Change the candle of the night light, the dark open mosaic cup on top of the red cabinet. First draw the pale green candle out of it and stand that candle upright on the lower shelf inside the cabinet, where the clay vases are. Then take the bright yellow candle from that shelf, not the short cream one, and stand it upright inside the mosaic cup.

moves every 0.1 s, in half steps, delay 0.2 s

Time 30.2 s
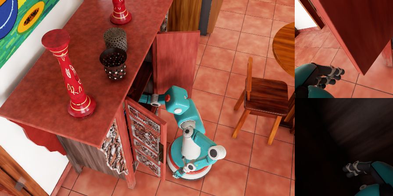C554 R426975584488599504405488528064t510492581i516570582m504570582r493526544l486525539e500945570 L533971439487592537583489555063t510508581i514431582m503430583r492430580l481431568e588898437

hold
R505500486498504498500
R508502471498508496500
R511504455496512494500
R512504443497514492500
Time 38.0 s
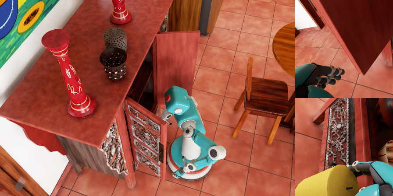C554 R508997545515597518410521462049t511502582i516561583m504561583r494527538l486527534e566957569 L533971439487592537583489555063t510508581i514431582m503430583r492430580l481431568e588898437

R502472500e498476502 L502472502e502476496
R502464502500500502500e498468502 L502464502e502470496
R500456502e498464502 L500458502500500502500e502464496
R500452502e496464500 L500452500e502458496
R500446500e496464500 L502446500e502450498
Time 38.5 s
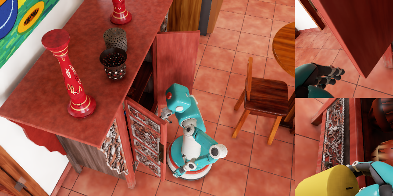C554 R508990545514597518410521462049t511502582i516561583m504561583r494527538l486527534e566949570 L533963439487592537583490555063t510508581i514431582m503430583r492430580l481431568e589890437

R500448500e496464500 L502448502e502452498
R502456502e496464502 L502456502e502460496
R502460502e498464502 L500460500e500464494
R502458500e498464500 L500460500e500464494
R500458500t503544485i497472495r500501499e496464500 L502458502e502462496
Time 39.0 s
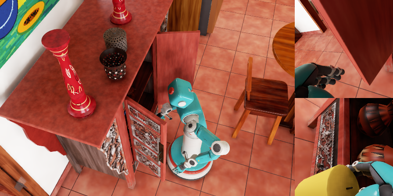C554 R508977545514597518410521462049t511502582i516561583m504561583r494527538l486527534e566939570 L533950439486592537583490555063t510508581i514431582m503430583r492430580l481431568e590878436

R500460502e496464500 L502458502e502464496
R502458502e498464500 L502458502e502464496
R502458500e498464500 L500458502e502464496
R502460500e498464500 L500460502e500464496
R500460502e498464500 L502460502e500464496
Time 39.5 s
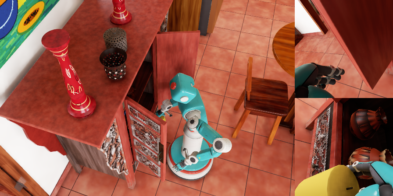C554 R508966545515597518410521462049t511502582i516561583m503561583r494528537l486527533e566929570 L533939439486592537583490555063t510508581i514431582m503430583r492430580l481431568e591868436

R500460502e498462500 L502460502e500464496
R502456500e496462500 L502456502e500462496
R502456500e498462500 L502456500e500462496
R500458502e498462500 L502458500e500464496
R500460502e498462500 L500460502e500464496
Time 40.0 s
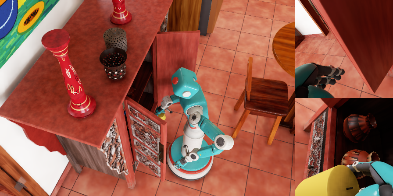C554 R508955545514597518410521462049t511502582i516561583m503561583r494528537l486527533e566919570 L533928439486592537583490555063t510508581i514431582m503430583r492430580l481431568e592858435

R502460502e498462500 L500460502e500464496
R502460502t502544485e498462500 L502460502e500464496
R502456502e496462500 L502456502e500460498
R502456500e496462500 L502456502e500460498
R500458500e496462500 L502460502e500464496
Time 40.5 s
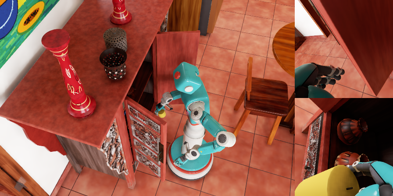C554 R508944545515597518410521462049t509502582i516561583m503561583r494528537l486527533e566908570 L533918439486592537583490555063t510508581i514431582m503430583r492430580l481431568e592847434

R500458502e496460500 L502458502e500462496
R502458502e498460500 L500458502e500462496
R502458502e498460500 L502458502e498462496
R502458502e496460500 L502458502e500460496
R500458502e496460500 L502458502e500462496
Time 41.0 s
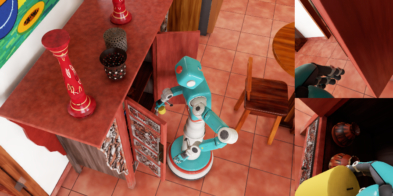C554 R508933545515597518410521462049t508502582i516561583m503561583r494528537l486527533e566898571 L532907439486592537583490555063t510508581i514431582m503430583r492430580l481431568e593837434

R502456502e496460500 L502456502e500460498
R502458502e498460500 L500458502e498462498
R502458502t506544485m501476494e496460500 L500460502e498462496
R500458500e496460500 L502458500e498460498
R500458500e496460500 L502458502e500460498
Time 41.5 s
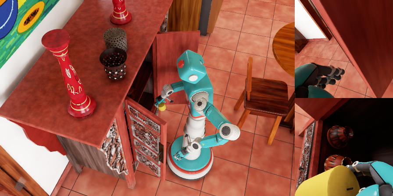C554 R508922545515597518410521462049t508502582i516561583m503561583r494528537l486527533e566887571 L532896439486592537583490555063t510508581i514431582m503430583r492430580l481431568e593826433

R502456502e496460500 L502456502e500460498
R502458502500500498500e498460500 L502458502e498460498
R502462502e498458500 L502462502e498464496
R502470502e500458500 L502470502500500498500e496470494
R502476502e500470502 L502478502e496478496
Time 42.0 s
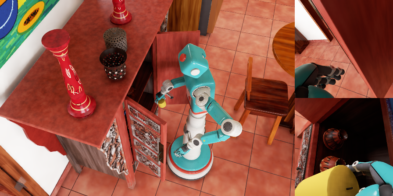C554 R508911545515597518410521462049t510502582i516561583m504561583r494528537l486527533e565876571 L533885439486592537583490555063t510508581i514431582m503430583r492430580l481431568e593815433

R502484502e498484502 L502484502e498486498
Le500492500
hold
hold
hold
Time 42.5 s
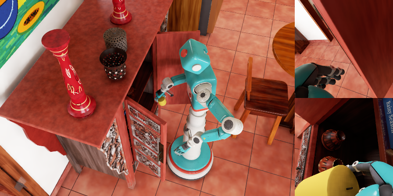C554 R508907545515597518410522462049t510502582i516561583m504561583r494528537l486527533e565871571 L533881439487592537583489555063t510508581i514431582m503430583r492430580l481431568e592812432

hold
R502492500 L500492502
R502484500e498488502 L500486502e498488498
R500478502e498478502 L502480502e500480498
R500472502e498470502 L502472502e500474498
R502466502e498466502 L502466502e500468498
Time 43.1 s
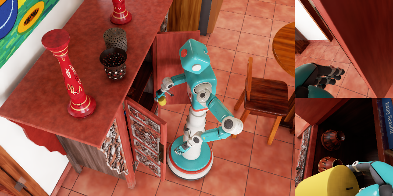C554 R508905545515597518410521462049t510502582i516561583m504561583r494528537l486527533e565869572 L532879439487592537583489555063t510508581i514431582m503430583r492430580l481431568e592810432

R502460502e500460502 L502460502e498460498
R502454502e500458500 L502454502e500454500
R502448502e498458502 L502446502e500450500
R500444502e496458502 L502444502e502448502
R500448502e498458502 L502448502e500452500
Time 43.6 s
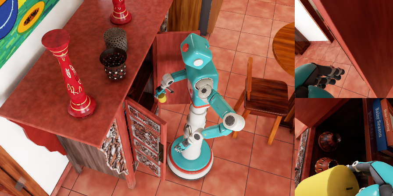C554 R508895545515597518410521462049t510502582i516561583m504561583r494528537l486527533e565858572 L533868439487592537583489555063t510508581i514431582m503430583r492430580l481431568e593798432

R502454502e500458500 L502456502e500458498
R502458502e500458500 L502458502e498460498
R502458502e500458500 L502456502e498458498
R502456502e500458502 L502456502e500458498
R502454502e498458502 L502456504e500458500
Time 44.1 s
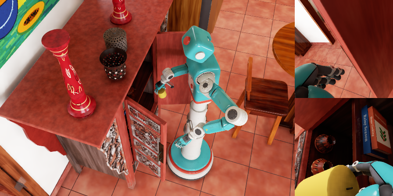C554 R508882545515597518410521462049t510502582i516561583m504561583r494528537l486527533e564847572 L533855439487592537583489555063t510508581i514431582m503430583r492430580l481431568e593786432

R502456502e498458500 L502458504e498460498
R500456502e500458500 L500456502e498458498
R502458502e500458500 L502456502e500458498
R502456502e500458500 L502456502e500458500
R502456502e498458500 L502456502e500458500
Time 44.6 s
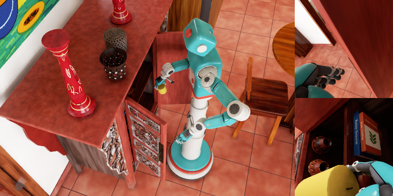C554 R508870545515597518410521462049t510502582i516561583m504561583r494528537l486527533e564835572 L532844439487592537583489555063t510508581i514431582m503430583r492430580l481431568e593775432

R502458502e498458500 L502458502e498460498
R502456502e498458502 L502456504e500458500
R502456502e498458500 L502456504e500458500
R502458502e500458500 L502458502e498458498
R502456502e498458500 L502456502e498458500
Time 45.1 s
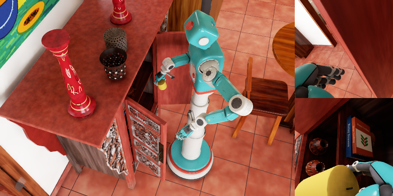C554 R508859545515597518410521462049t510502582i516561583m504561583r494528537l486527533e564824573 L533832439487592537583489555063t510508581i514431582m503430583r492430580l481431568e593764432

R502456502e498458500 L502456502e500458500
R500454502e498458500 L502456502e500458500
R502454502e498458500 L502454502e498456500
R502458502e500458500 L502458502e498458500
R502458502e500458500 L502458504e498460500
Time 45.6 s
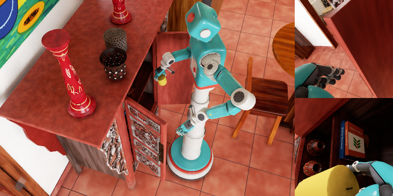C554 R508847545515597518410521462049t510502582i516561583m504561583r494528537l486527533e564813573 L532821439487592537583489555063t510508581i514431582m503430583r492430580l481431568e593752432

R502456502e498458500 L502456504e500458500
R502456502e498458502 L502458502e500458500
R502456502e498458502 L502456502e500458500
R502458502e500458500 L502458502e498458500
R502458504e500458500 L502458502e498458500
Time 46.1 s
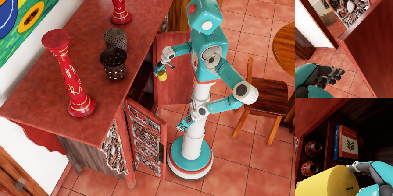C554 R508836545515597518410521462049t510502582i516561583m504561583r494528537l486527533e564801573 L532810439487592537583489555063t510508581i514431582m503430583r492430580l481431568e593741431

R502458504e498458500 L502458504e500458500
R502456502e498458500 L502458504e500458500
R502456502e498458500 L502458502e498458500
R502458502e498458500 L502458502e498458500
R502462502e498458500 L502462504e498462498
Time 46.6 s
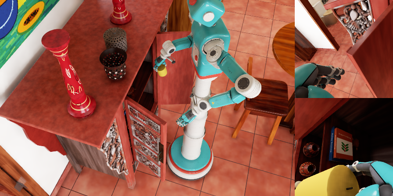C554 R508825545515597518410521462049t510502582i516561583m504561583r494528537l486527533e564790573 L532799439487592537583489555063t510508581i514431582m503430583r492430580l481431568e592729431

R502468504e500458500 L502468504e498468498
R502476504e500468500 L502474502e498474498
R502484502e498482500 L502482502e498482500
R502490502e498492502 L504490504e500490500
hold
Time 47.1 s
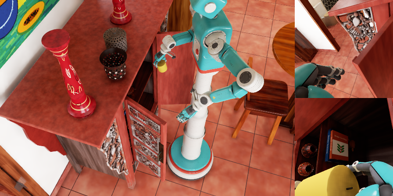C554 R508817545515597518410521462049t510502582i516561583m504561583r494528537l486527533e564781573 L532790438487592537583489555063t510508581i514431582m503430583r492430580l481431568e592722431

hold
hold
R500482500491490509500
R496466498483480517500
R496454498479476519500
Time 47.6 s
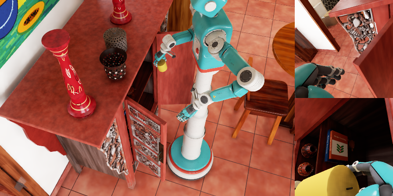C554 R508815545512598517411518459049t510502582i516561583m504561583r494528537l486527533e565780575 L532790439487592537583489555063t510508581i514431582m503430583r492430580l481431568e592721431

R494444500479476517500
R492434499481474513500
R488428497483472509500
R482420495486472505500
R476416492488474501500
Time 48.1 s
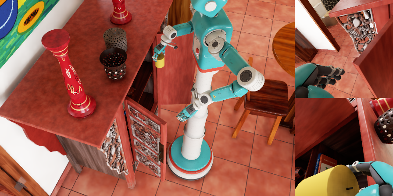C554 R505800543497600500422498438049t510502582i516561583m504561583r494528537l486527533e562775585 L533790439487592537583489555063t510508581i514431582m503430583r492430580l481431568e592721431

R467418492492478499500
R459420491496482502500
R452424493498490504500
R450428492498494504500
R444432492498498504500
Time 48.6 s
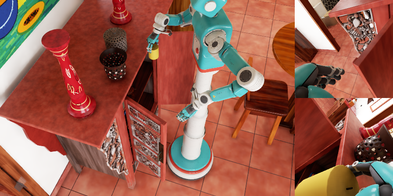C554 R495779540496600493435492425049t510502582i516561583m504561583r494528537l486527533e541770588 L532790439487592537583489555063t510508581i514431582m503430583r492430580l481431568e592721431

R440432494500504504500
R436432491500508506500
R433432489498510506500t505544485i497473496
R427432487498512504500
R425432481500512504500
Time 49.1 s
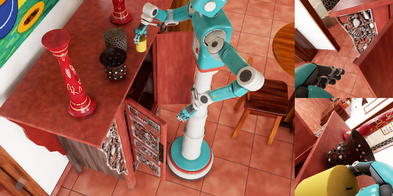C554 R478761537493599492432489427049t511502582i516561583m504560583r494528537l486527533e522762581 L532790439487592537583489555063t510508581i514431582m503430583r492430580l481431568e592721431

R430436473500514504500
R434442467500516502500
R441450460500516500500
R447460450500516500500
R454472443502518500500
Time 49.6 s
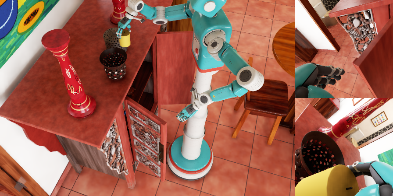C554 R458746529491599493423489437049t512502582i515561583m504560583r494528537l486527533e507747567 L532790439487592537583489555063t510508581i514431582m503430583r492430580l481431568e593721431

R460484437504518500500
R470496436504518500500t501544485i498473496m500477495
R480506440504520500500
R489516457502520500500
R496520476502520498500
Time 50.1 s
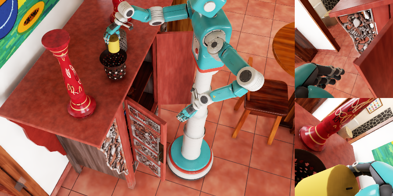C554 R448743512491600498414492450049t511502582i516561583m504560583r494528537l486527533e503736550 L532790438487592537583489555063t510508581i514431582m503430583r492430580l481431568e593721431

R501514492
R504504500500504500500
R504500504
hold
hold
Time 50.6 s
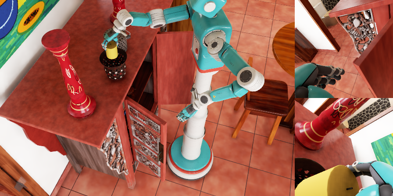C554 R446746508492600500409493459049t510502582i516561583m504561583r494528537l486527533e504735546 L532790439487592537583489555063t510508581i514431582m503430583r492430580l481431568e593721431

hold
hold
R508498505
R510498507
hold
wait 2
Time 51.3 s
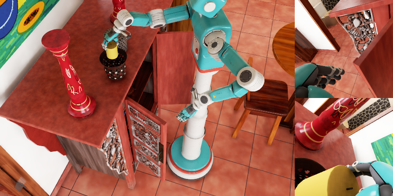C554 R447746509492600500409493458049t510502582i516561583m504561583r494528537l486527533e504736547 L532790439487592537583489555063t510508581i514431582m503430583r492430580l481431568e593721431

R502514502
R500532500
R502548502
R504558504
R504564504
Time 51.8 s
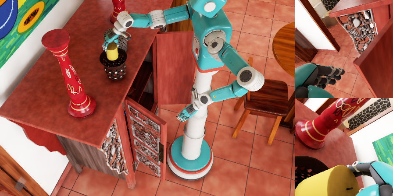C554 R446751508492600500409493458049t510502582i516561583m504561583r494528537l486527533e504740547 L532790439487592537583489555063t510508581i514431582m503430583r492430580l481431568e593721431

R504564504
R504560504
R506556504
R506550504
R504544504
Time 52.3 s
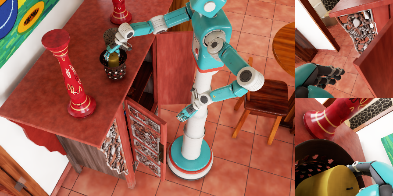C554 R446768508492600500409493458049t510502582i516561583m504561583r494528537l486527533e507749548 L532790439487592537583489555063t510508581i514431582m503430583r492430580l481431568e593721431

R504536502
R504530502
R504522504
R504516504
R504508504
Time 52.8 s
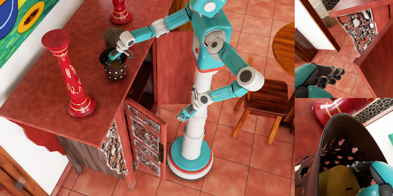C554 R446779508492600500409493459049t510502582i516561583m504561583r494528537l486527533e509753548 L532790439487592537583489555063t510508581i514431582m503430583r492430580l481431568e593721431

Rt505544485m500476494
hold
hold
R506498504
R506502504
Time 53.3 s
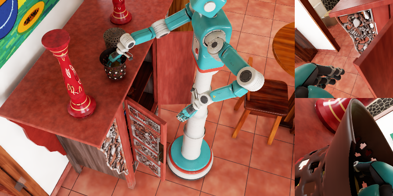C554 R446781508492600500409493458049t511502582i516561583m504560583r494528537l486527533e509753548 L532790439487592537583489555063t510508581i514431582m503430583r492430580l481431568e593721431

R504504504
R504506502
R504506502
R506508504
R506496504
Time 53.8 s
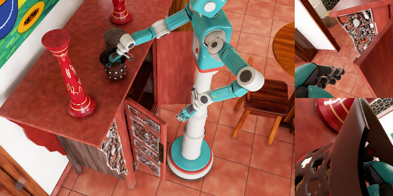C554 R446783508492600500409493458049t511502582i516561583m504560583r494528537l486527533e509754547 L532790439487592537583489555063t510508581i514431582m503430583r492430580l481431568e593721431

R504496504
hold
hold
hold
Rt502544485i498473496m500477494
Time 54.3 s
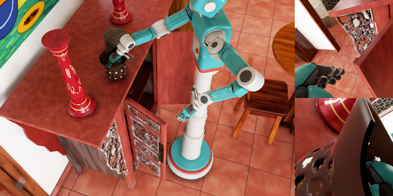C554 R446783508492600500409493458049t511502582i516561583m504560583r494528537l486527533e509754547 L532790439487592537583489555063t510508581i514431582m503430583r492430580l481431568e593721431

Rt501531494i499482499m500484497
Rt500508500i499496500m500496500
Rt501499500i499502500m500501500
Rt501497500i499504500m500503500
Rt500494500i500505500m500506500r500500501l500500501
Rt499494500i500505500m500507500r500500502
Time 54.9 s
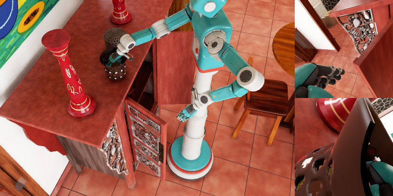C554 R446783508492600500409493458054t511499582i516563582m504562583r494528537l486527533e509754547 L532790439487592537583489555063t510508581i514431582m503430583r492430580l481431568e593721431

Rt499497500m500503500r500499502l500499503
Rm500500499r500499504l500499502
R506494504i499498500l500499504
R506482504i499498501r500500504
R504468504
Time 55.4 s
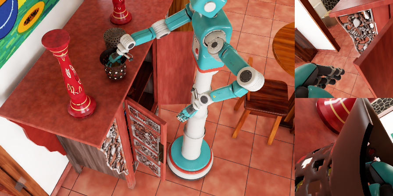C554 R446782508492600500409493458064t510494582i516570582m504567583r494527540l486526536e509754548 L532790439487592537583489555063t510508581i514431582m503430583r492430580l481431568e593721431

R504454504i500499500
R504448504
R502446504
R502444504t500498499i500503499m500503500
R504436502
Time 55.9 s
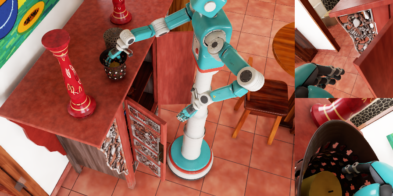C554 R446772508492600500409493458063t510494582i515567583m504567582r494527544l486526539e507750548 L532790439487592537583489555063t510508581i514431582m503430583r492430580l481431568e593721431

R508430505498500502500i500502500l500500501
R515424511496494506500
R523428518493490510500
R531450522493492510500
R538472525493494508500
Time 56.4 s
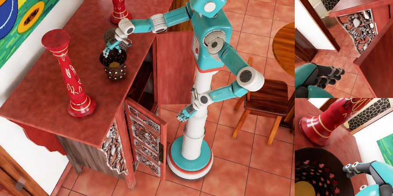C554 R448754509489599498411489456064t510492581i515570582m504569583r494527544l486526540e505744550 L532790438487592537583489555063t510508581i514431582m503430583r492430580l481431568e593721431

R546484525492492505500
R550488524492492505500
R554488524493492508500
R555490522495492508500
R547492521496494506500
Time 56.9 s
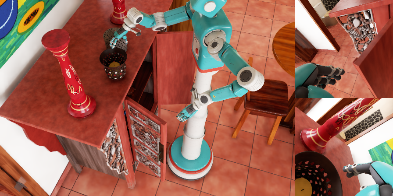C554 R458748514483598490415480451064t510492581i515570582m504569583r494527544l486526540e507751559 L532790439487592537583489555063t510508581i514431582m503430583r492430580l481431568e593721431

R535494517496496504500
R519496509
R508498505
hold
hold
